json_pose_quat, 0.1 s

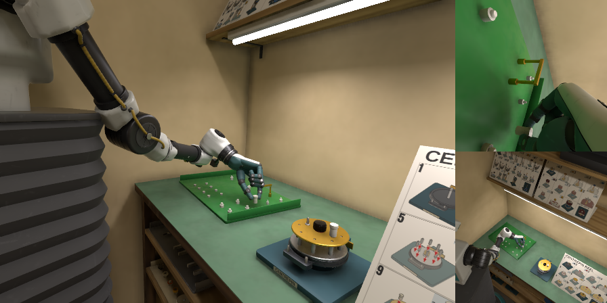R 519 -281 43, -39 -56 -74, 81 -58 1, 2, tips 15 35 124, 16 60 126, 7 44 67, -10 41 60, -21 40 54. Base. Camera -137 -663 323, 78 59 -19, 61 -79 4
{"arm": {"position": [0.519, -0.281, 0.043], "rotation": [0.169, 0.828, 0.426, -0.322], "gripper": 0.002, "thumb": [0.015, 0.035, 0.124], "index": [0.016, 0.060, 0.126], "middle": [0.007, 0.044, 0.067], "ring": [-0.010, 0.041, 0.060], "little": [-0.021, 0.040, 0.054]}, "base": [0.000, 0.000, 0.000]}

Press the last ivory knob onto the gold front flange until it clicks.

{"arm": {"position": [0.519, -0.282, 0.041], "rotation": [0.172, 0.824, 0.428, -0.330], "gripper": 0.000, "thumb": [0.016, 0.039, 0.123], "index": [0.016, 0.055, 0.125], "ring": [-0.010, 0.041, 0.059], "little": [-0.021, 0.040, 0.053]}}
